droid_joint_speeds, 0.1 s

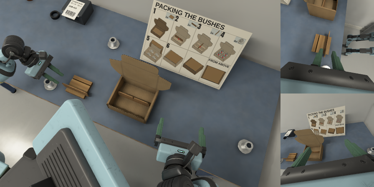R joints 131 56 -36 127 -102 104 51, 465 -269 339, 85 15 -51, 17 -99 -1, 110. L joints 109 59 -51 97 -66 95 -48, 513 278 120, 0 -58 -81, -100 0 -1, 29. Torso joints 305. Base. Camera 298 -208 990, 31 14 -94, 40 -92 0

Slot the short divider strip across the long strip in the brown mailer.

[0.00, 0.00, 0.00, 0.01, 0.00, 0.00, 0.00, 0.00, -0.26, 0.01, -0.06, 0.14, -0.13, -0.25, -0.04, 0.77, 0.002, 0.000, 0.000, 0.00]
